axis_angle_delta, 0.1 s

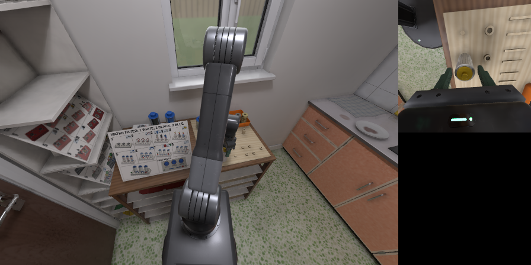R 414 -144 104, 0 0 -100, 97 26 0, 62. Base. Camera -88 1 777, 69 2 -72, 2 -100 0

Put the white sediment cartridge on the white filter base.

position: 0.0 0.1 -2.2
base: 0.0 0.0 0.0
